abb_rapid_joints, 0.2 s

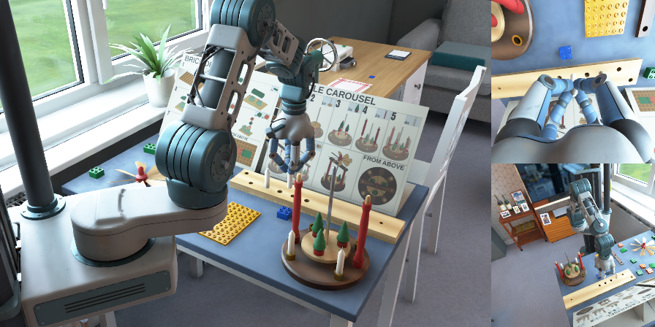R joints 10 -46 29 104 0 48 -37, 543 199 125, 0 0 -100, 30 95 0, 7, tips 0 -11 156, 13 0 156, 0 15 156, -13 0 156. Torso joints 580. Base. Camera 13 -764 757, 33 80 -50, 92 -38 0
MoveAbsJ [10.4,-46.1,28.9,103.7,0.3,47.5,-37.1], vmax, fine, tool0;
g_MoveTo 6.9;
Set_thumb [0.0,-11.0,156.2];
Set_index [12.8,0.0,156.4];
Set_middle [0.0,14.9,156.5];
Set_ring [-13.0,0.0,156.1];
Set_torso [580.1];
Set_base [0.0,0.0,0.0];

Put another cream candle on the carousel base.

MoveAbsJ [14.5,-44.4,24.8,107.6,0.3,47.7,-33.3], vmax, fine, tool0;
g_MoveTo 0.0;
Set_thumb [0.0,13.4,139.8];
Set_index [-23.1,0.0,127.9];
Set_middle [0.0,-23.1,128.0];
Set_ring [22.4,0.0,128.6];
Set_base [0.2,0.0,0.0];
